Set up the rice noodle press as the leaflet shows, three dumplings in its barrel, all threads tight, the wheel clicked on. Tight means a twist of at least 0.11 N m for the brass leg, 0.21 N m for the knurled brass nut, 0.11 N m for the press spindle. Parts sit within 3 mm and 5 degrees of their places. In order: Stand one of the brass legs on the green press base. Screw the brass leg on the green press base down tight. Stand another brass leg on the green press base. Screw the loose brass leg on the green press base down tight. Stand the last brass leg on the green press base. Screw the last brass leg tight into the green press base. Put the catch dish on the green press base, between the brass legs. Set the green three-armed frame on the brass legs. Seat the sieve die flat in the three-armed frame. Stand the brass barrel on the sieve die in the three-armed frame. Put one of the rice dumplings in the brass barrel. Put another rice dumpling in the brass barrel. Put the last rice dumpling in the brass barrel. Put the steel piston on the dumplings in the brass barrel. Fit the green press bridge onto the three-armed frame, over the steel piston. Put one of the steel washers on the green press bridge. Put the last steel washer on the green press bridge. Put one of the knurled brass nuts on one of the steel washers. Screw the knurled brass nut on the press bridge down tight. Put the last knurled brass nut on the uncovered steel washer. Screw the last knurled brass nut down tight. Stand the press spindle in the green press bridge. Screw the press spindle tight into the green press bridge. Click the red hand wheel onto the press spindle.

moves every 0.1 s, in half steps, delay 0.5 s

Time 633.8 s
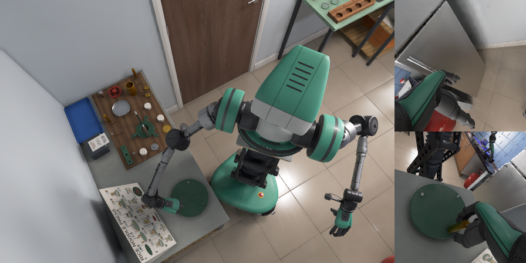C566 R447881305501600499600499509023t515527625i524565625m506566625r490541565l479539559e458804368 L650871280500600500519500598096t515512623i521394624m504394625r487393622l472396602e676798383

R498502499500584500500t501509497i499495498m500494498r500500497l500500498
R496500498499602502500t501513495i499493497m500492497
R496500500497606501500t501511496r500500497l501500497
R494498500496606500500r499500497e480478604
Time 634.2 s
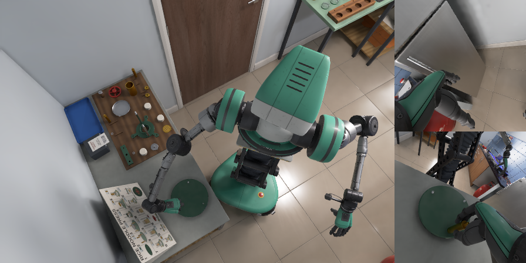C566 R447880305500600500599500513015t515533625i524562626m506565625r490541566l479539559e458804367 L650871281500600500519500598096t515512623i521394624m504394625r487393622l472396602e677798383

R493498497497604503500i498492498l501501498
R493498497497592503500t500509497r500500497l500500498
R493496497496578500500t499509497l500500498
R493496497496570500500r500501497l500500498e493478534
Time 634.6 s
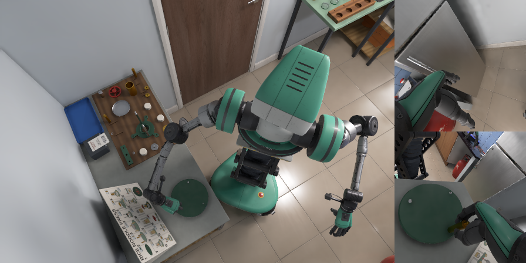C566 R448881306500600501585501447012t516536623i524561625m506564625r491541563l479539557e454805388 L650871281500600500519500598096t515512623i521394624m504394625r487393622l472396602e677798383

R495498496497568501500e507504531
R498498495497568501500t498510497r500501498l500501498e529540534
R499498497497570501500e548566531
R499498497499584502500t499512496i499494498m500496498r500501498
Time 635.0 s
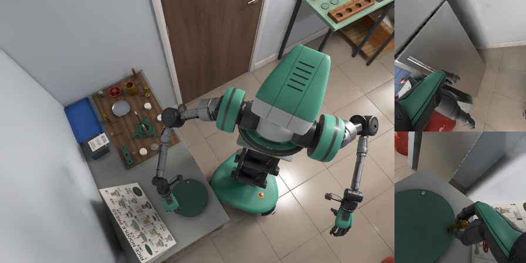C566 R448881306500600501532501405012t517536623i525562626m506563625r490540560l479539554e450798402 L650871281500600500519500598096t515512623i521394624m504394625r487393622l472396602e677798383

R497500497499598502500
R497500497498604504500r499501499l500501499
R497500497500604504500
R497498497501604503500
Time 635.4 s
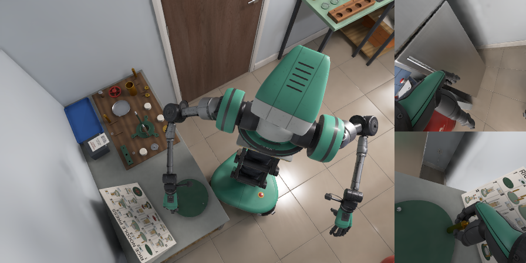C566 R448881305501600501481501402012t516534624i524560625m506562625r490541557l478540552e456805409 L650871281500600500519500598096t515512623i521394624m504394625r487393622l472396602e677798383

R496498498501604503500e571550419
R496498498501604503500
R496498498501604503500
R496498500501604503500
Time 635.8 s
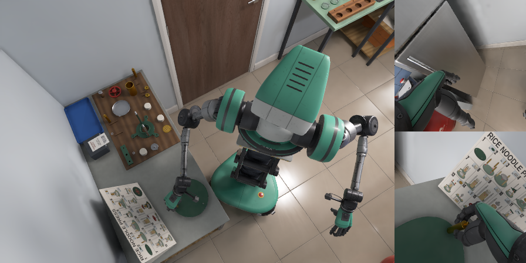C566 R447881305501600500419501442012t515534624i524560625m506562625r490542556l478541551e474824405 L650871281500600500519500598096t515512623i521394624m504394625r487393622l472396602e677799383

R497498501501596503500e525492402
R499498502501560503500t502514496
hold
hold
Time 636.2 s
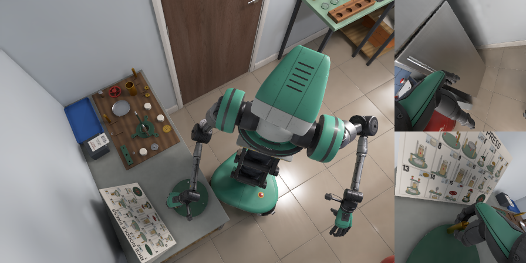C566 R447881305501600500401501516013t515533624i524559625m506562624r490542556l478542551e488833386 L650871280500600500519500598096t515512623i521394624m504394625r487393622l472396602e676798383

hold
Rt502510497i499497499m500497499
R497498501500488500500t500504499i500499500m500499500
R497498501501452498500t500499500i500501500m500501500
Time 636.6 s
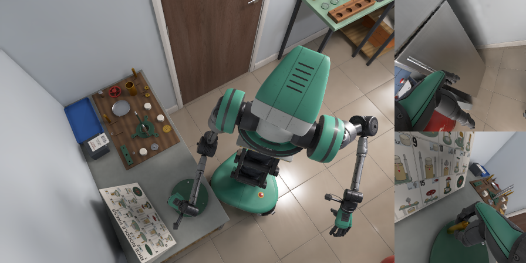C566 R447881305500600500419500559012t514533624i524559625m506562625r490542556l478542551e492832373 L650871280500600500519500598096t515512623i521394624m504394625r487393622l472396602e676798383

R499498502501414498500t500499500i500501500m500502500e462502586
R499500502501396498500t499499500i500502500m500502500
R501502503501392498500t499499500i500503500m500503500
R502502501500392500500t499499499i500503500e434466601
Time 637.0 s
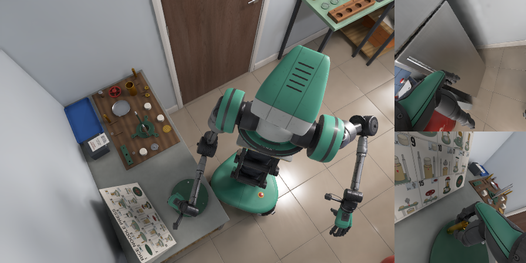C566 R447881305500600500417500556013t515533624i524560625m506562625r490542556l478542551e492832373 L650871280500600500519500598096t515512623i521394624m504394625r487393622l472396602e677798383

R502500501500392500500t499499499m500501500
R503498499499392497500
R503496499499394497500
R502498501499396497500i500502500r500499502l500499501
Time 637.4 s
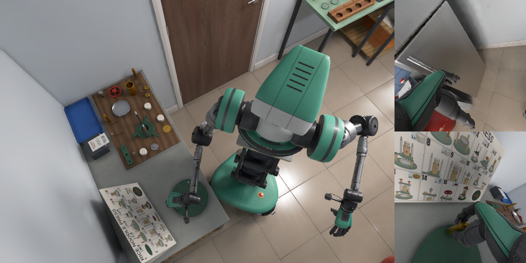C566 R447881305500600501400500491019t515529625i524562625m506564625r490542556l478542551e483831393 L650871281500600500519500598096t515512623i521394624m504394625r487393622l472396602e677798383

R502498501499398497500m500501500r500498506l501498505
R497496501499412497500t501499500r500500505l500499504
R496496500499426497500i499501500r500499503l500499503
R494496500498432499500r500500502l500500502
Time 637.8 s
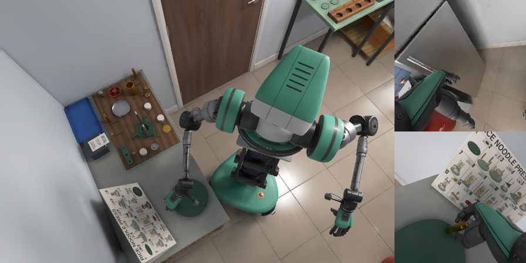C566 R447881305499600501436500423021t514528624i524564625m506565625r490542556l478542551e467818408 L650871281500600500519500598096t515512623i521394624m504394625r487393622l472396602e677798383

R495496502498430499500r500500502
R497498501501426498500r500501503l501500502
R500500500501422498500t500500501r500500502
R503500499501412498500r500500502l501500502
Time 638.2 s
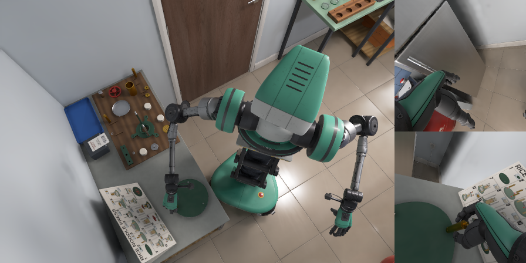C566 R447881305500600502498502400023t515528624i524566625m506566625r490541561l478540555e453802407 L650871281500600500519500598096t515512623i521394624m504394625r487393622l472396602e677798383

R503500499501402498500i500498500
R503500499501396498500r500499501
R502500501503396499500r500499501
R502498501503396499500i500498500
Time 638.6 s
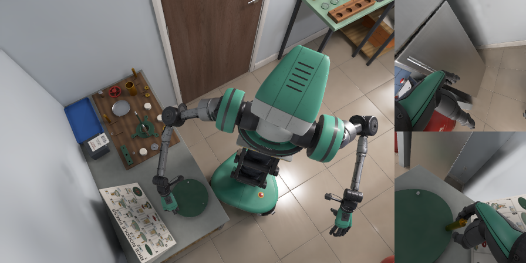C566 R447881305499600501551501414025t515527624i523568626m506566625r490541564l478540558e452803400 L650871281500600500519500598096t515512623i521394624m504394625r487393622l472396602e677798383

R500498500502402501500t500503500i500496500m500501501l500499501e520476394
R498498499502440501500t500506500i500494500
Ri500494500
R499500502501502503500t500505500i500499500
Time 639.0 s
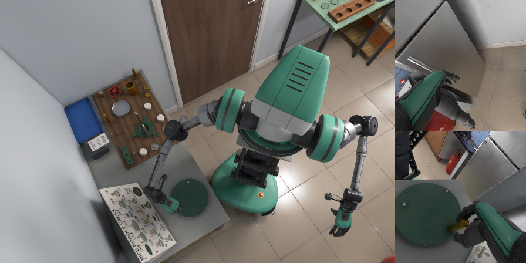C566 R447881305500600499596500472024t515527625i524566626m506567625r490540566l479540559e456807380 L650871281500600500519500598096t515512623i521394624m504394625r487393622l472396602e677799383

R497500501501516503500t500502499i500497499m500498499
R497502501499550502500t501507497i499495498m500495498r500500499l500501499
R500502500499584502500t501509497i499492498m500494498r500500497l501500497
R498500499498600499500t501507498i499494498l501501497
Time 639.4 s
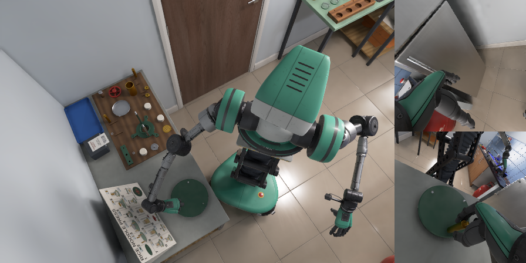C566 R447881305501600500598499518018t515532625i524562626m506568626r490540566l479539560e459804365 L650871280500600500519500598096t515512623i521394624m504394625r487393622l472396602e676798383

R496498498497604501500t501508498i499493498m499495499r500500497e476492609
R494498498497606501500t501510496m499494498r500500497l501501497
R493498497496604500500t500511496i498491497
R493498497495592502500t500513495i497490496m500493497r500500497
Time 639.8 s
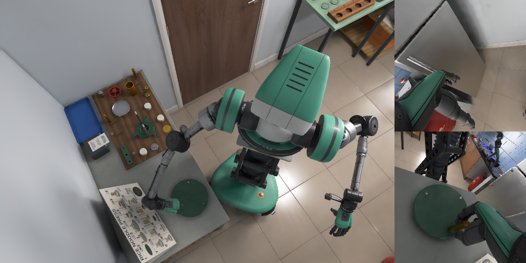C566 R447881305499600501599501483013t515536623i524561626m507566625r490540565l478539559e456805376 L650871280500600500519500598096t515512623i521394624m504394625r487393622l472396602e677798383

R493496497497578503500t500515495i497489496m500492497r500501497l500500498
R493496495497570501500m500493497l500500498
R494496493496568500500r500501497l500500498e509504530
R498496495496568500500t500515494l500501498e533544535
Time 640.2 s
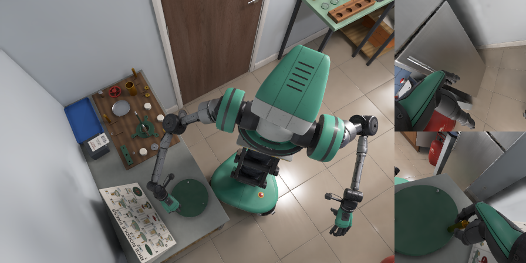C566 R448881306500600502559501419012t516537623i525561626m506565625r490540561l479540555e452802397 L650871281500600500519500598096t515512623i521394624m504394625r487393622l472396602e677799383

R498498495497570501500e550568531
R498500495499582502500t500516494r500501499
R496498494498598504500
R495498496498604504500
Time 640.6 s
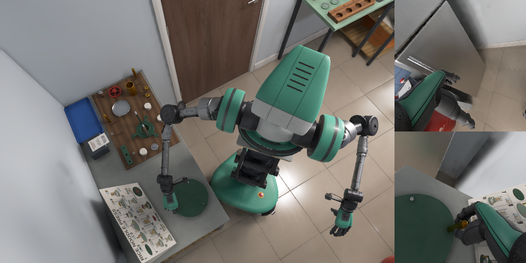C566 R448881306501600502507502400011t516536624i525560625m506563624r490541558l479540553e451798406 L650871281500600500519500598096t515512623i521394624m504394625r487393622l472396602e677798383

R495498496498606504500m500495498r499501499l500501499
R494498498500606504500
R492498499501606503500t504517494i498493498m500494498e569550416
R491498501501606503500e559534405
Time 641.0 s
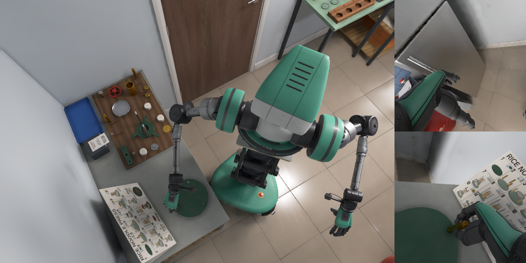C566 R448881305501600501448501415011t515535623i524559625m506563624r490542557l478541551e464815410 L650871281500600500519500598096t515512623i521394624m504394625r487393622l472396602e676798383

R493498501501606503500t508517494r500501500e556522397
R492498503503606503500
R496498505503598503500t512517494m500493497e531494400
R498498506503562503500
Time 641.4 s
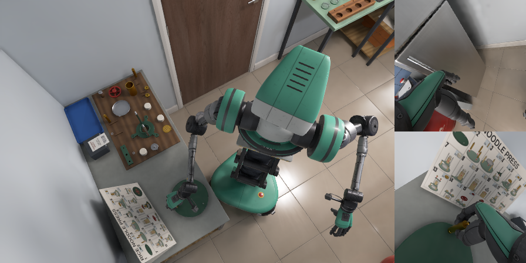C566 R448881305501600499403501477011t510535623i524558625m506564624r490543556l478542551e481830397 L650871280500600500519500598096t515512623i521394624m504394625r487393622l472396602e677798383

R498498504502524501500t513518494i497493497
R498498506
hold
R498498506502498501500t510522491i498491496m499492497
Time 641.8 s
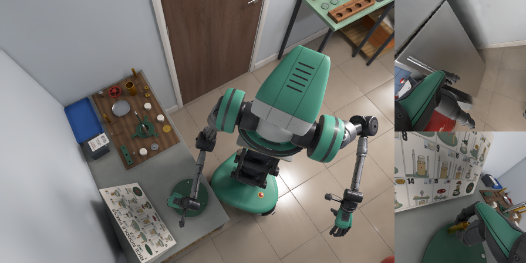C566 R447881305500600499413501550010t508535623i525558625m506563624r490543556l478542550e491832375 L650871280500600500519500598096t515512623i521394624m504394625r487393622l472396602e676798383

R500498506502482501500t506527488i497489496m499489496
R500498506500466500500t501520492i498492497m500492497
R501498507500472500500t496503499i499498499m501498499
R504498506500486500500t493490503i501502500m501503500
